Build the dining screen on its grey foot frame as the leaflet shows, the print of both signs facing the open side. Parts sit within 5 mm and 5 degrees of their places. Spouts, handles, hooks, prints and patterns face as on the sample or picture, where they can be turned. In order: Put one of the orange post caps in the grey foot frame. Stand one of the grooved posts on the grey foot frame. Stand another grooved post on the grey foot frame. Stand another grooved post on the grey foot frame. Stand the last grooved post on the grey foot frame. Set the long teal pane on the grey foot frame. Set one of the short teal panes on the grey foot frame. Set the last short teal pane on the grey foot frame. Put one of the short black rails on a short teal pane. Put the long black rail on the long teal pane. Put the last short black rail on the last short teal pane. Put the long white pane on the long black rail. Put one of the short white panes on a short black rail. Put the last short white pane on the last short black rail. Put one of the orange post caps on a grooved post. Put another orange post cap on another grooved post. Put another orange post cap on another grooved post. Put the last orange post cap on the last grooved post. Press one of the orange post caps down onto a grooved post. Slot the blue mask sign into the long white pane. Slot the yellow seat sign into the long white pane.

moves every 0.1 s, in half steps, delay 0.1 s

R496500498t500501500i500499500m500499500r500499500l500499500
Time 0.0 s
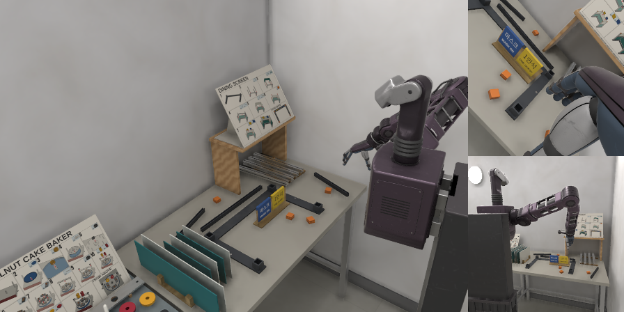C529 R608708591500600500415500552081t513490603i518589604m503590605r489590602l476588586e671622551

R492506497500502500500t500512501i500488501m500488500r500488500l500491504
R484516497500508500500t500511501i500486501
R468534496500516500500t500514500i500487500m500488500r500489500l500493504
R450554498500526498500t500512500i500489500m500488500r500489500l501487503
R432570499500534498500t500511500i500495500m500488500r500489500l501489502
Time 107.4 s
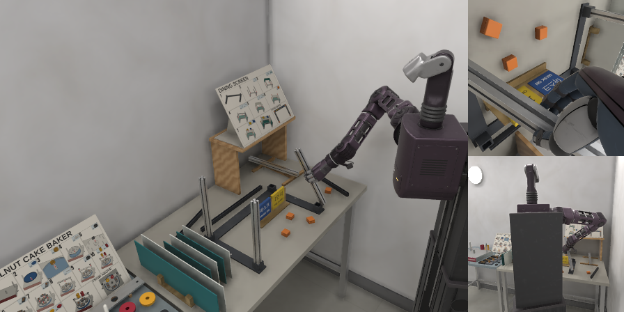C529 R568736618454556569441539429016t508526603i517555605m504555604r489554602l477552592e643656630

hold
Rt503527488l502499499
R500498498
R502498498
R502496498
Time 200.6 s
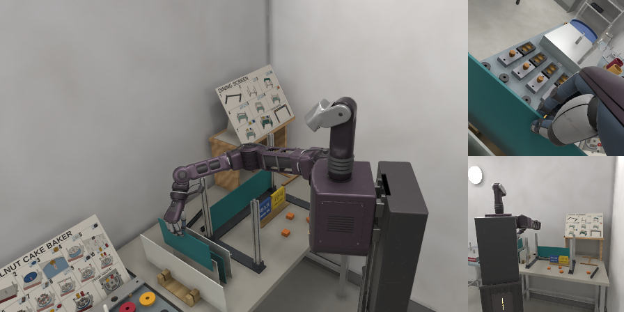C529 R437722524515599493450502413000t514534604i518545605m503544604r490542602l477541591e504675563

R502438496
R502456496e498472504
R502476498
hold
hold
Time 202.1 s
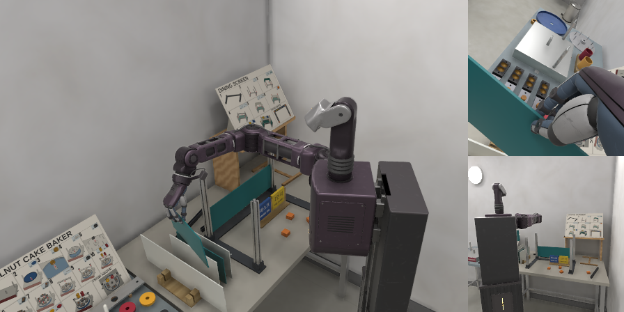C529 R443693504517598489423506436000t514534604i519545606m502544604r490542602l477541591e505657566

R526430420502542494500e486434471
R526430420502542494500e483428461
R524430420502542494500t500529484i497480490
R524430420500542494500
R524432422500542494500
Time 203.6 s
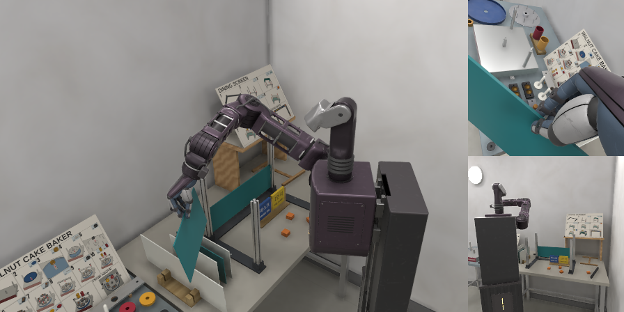C529 R453662469515597479401515497000t513534604i518545606m502544604r490542602l477541591e500620540

B500500492
B500500482
B500500472
Rt499529484i498480489 B500500462
B500500454
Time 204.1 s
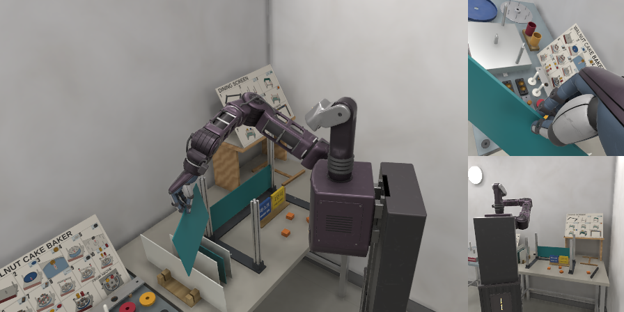C529 R453662476514597478401515502000t513534604i518545606m502544604r490542602l477541591e504620543

B500500445
B500500438
B499500433
B499500426
B500500422
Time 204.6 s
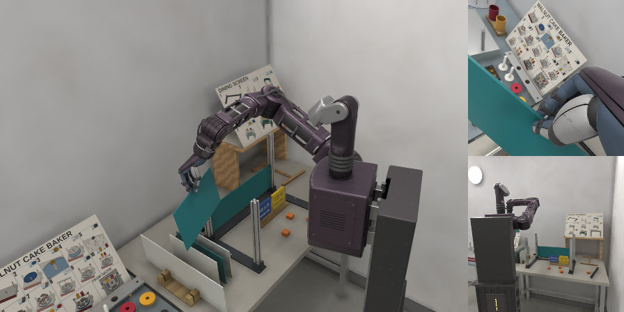C529 R457662501509597476404515524000t513534604i517545605m502544604r490542602l477541591e520620555

B500500419
B500500417
B499500415
B500500417
B500500418
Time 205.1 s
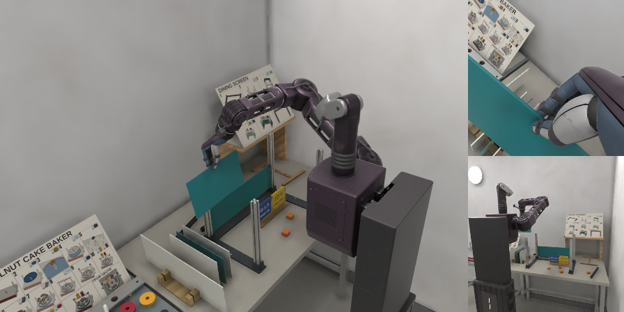C529 R470662530502597474414515549000t513534604i517545605m502544604r490542602l477541591e547620566

B500500420
B499500422
B499500427
B500500435
B500500441
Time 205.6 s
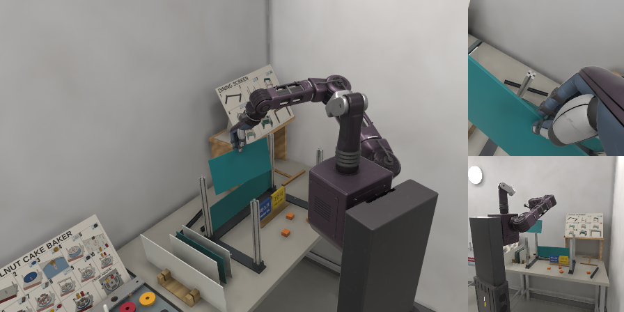C529 R494662558494597475433515573000t513534604i517545605m502544604r490542602l477541591e576620569

B500500449
B500500457
B500500466
B500500475
B500500485
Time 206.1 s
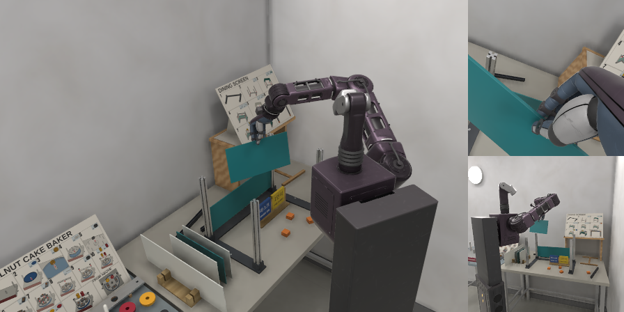C529 R509662569490597476446515583000t513534604i517545605m502544604r490542602l477541591e593620566

B500500494
Rl499499500
hold
hold
hold
R504498506502504500500
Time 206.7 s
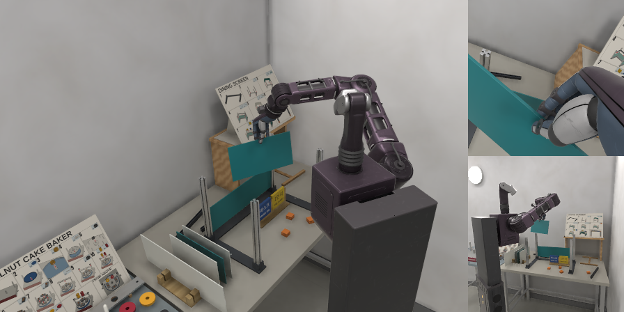C529 R511662570490597476447515584000t513534604i517545605m502544604r490542602l476540592e596620565

R511500517502510500500
R525500538504520500500e520494498
R534502558506528502500e527480490
R544502573508536501500e529480490
R548500579510538501500t499528484m502494497l501500500e528488494
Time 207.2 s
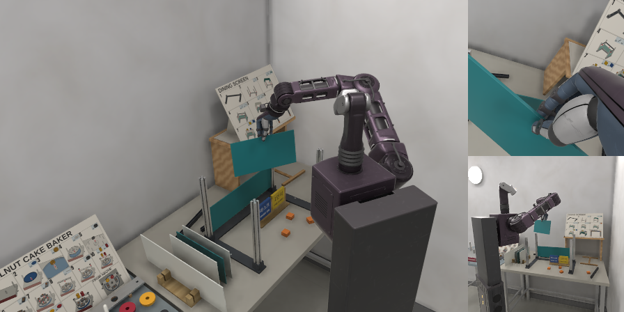C529 R515663578487597480457513590000t513534604i517545605m502544604r490542602l476540592e599618565

R548502581510540501500e526498500
R548502583510540501500e522502500
R549502585508540501500t499528485m500496499r500498499l501499499e516504503
R551502584508540501500e510496497
R550502582508542501500e504490494
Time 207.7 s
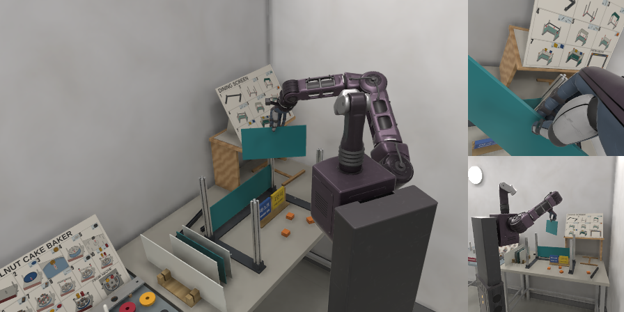C529 R527664598481598492489506599000t513534604i517545605m504544605r490542602l477541592e605617564

R550502582510542501500e500494496
R550500582510540501500e496504502
R551502584510540501500e492510507
R551502584510540501500m500495498
R548502583510540501500
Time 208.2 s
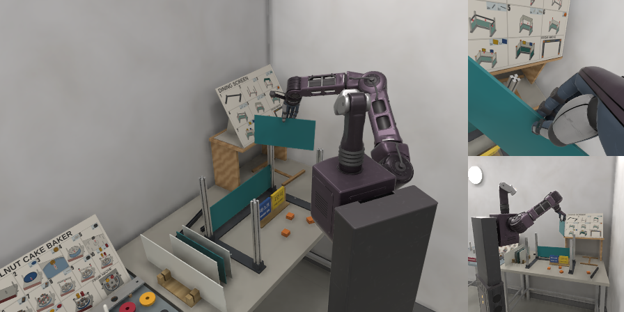C529 R540664620479598506523499597000t513534604i517545605m504544605r489542602l477541591e605617564

R546502575508538499500
R541502569508534499500
R530500550506526500500
R519500533506518502500
R509498511
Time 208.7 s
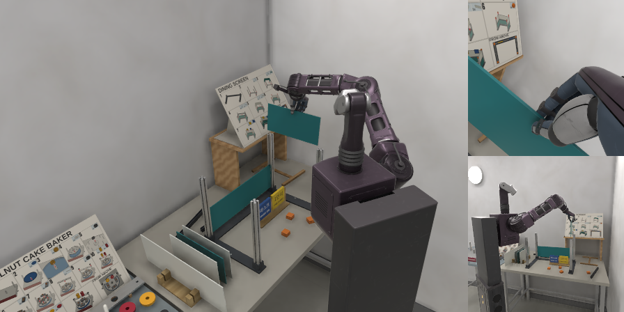C529 R551665639482597518550494586000t513534604i517545605m504544605r489542602l477541591e601623567

R502496502502502500500
hold
hold
Rm500495497l501499500
hold
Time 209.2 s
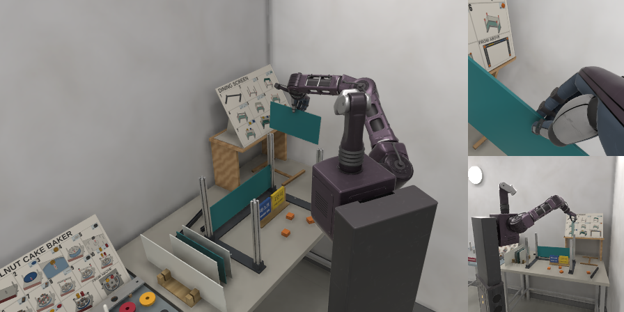C529 R552665641482596520554493584000t513534604i517545605m504544605r489542602l477541591e600623568

R498498494
R493504492502502502500
R491510491
R491518493502502502500
R495520492
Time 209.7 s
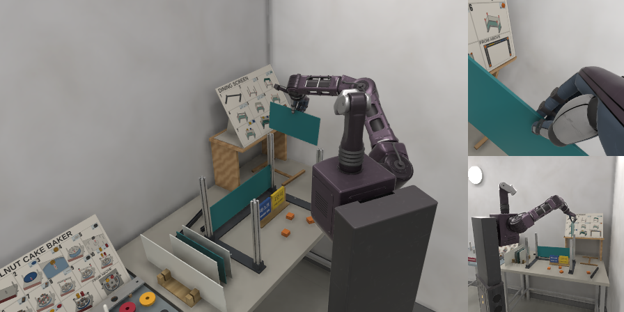C529 R551667641482596521554492584000t513534604i517545605m503544605r489542602l477540592e600624568

R499522492
R503518492500500502500e506500502
R503512492
R506504494
R503500492
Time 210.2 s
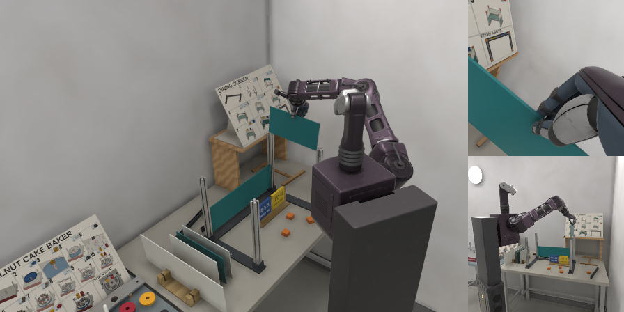C529 R551672640481596521555493583000t513534604i517545605m503544605r489542602l477540592e601624568

R504498494
R504498494
R506498494
R508498495
R508498497
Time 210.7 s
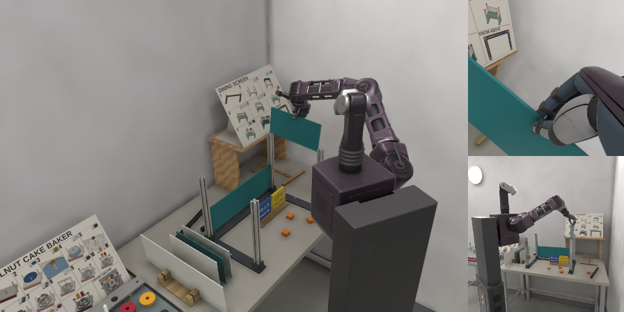C529 R553672639481596521555493584000t513534604i517545605m503544605r489542602l477540592e603624568

R508498499
R508498499
R508498499
R506498498
R506498496500500498500
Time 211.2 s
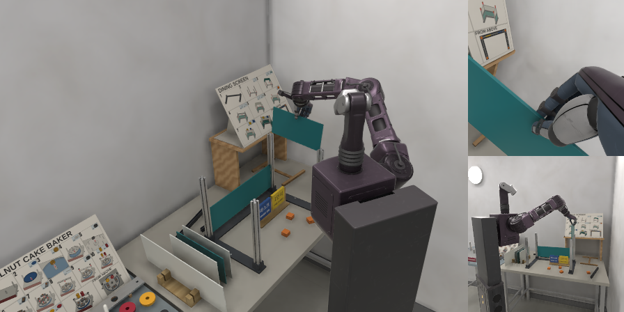C529 R555672639480596521555493583000t513534604i517545605m503544605r489542602l477540592e605624568

R504498494
R502500494500500498500
R500502494500500498500
R498506496498500496500
R494506500496500494500
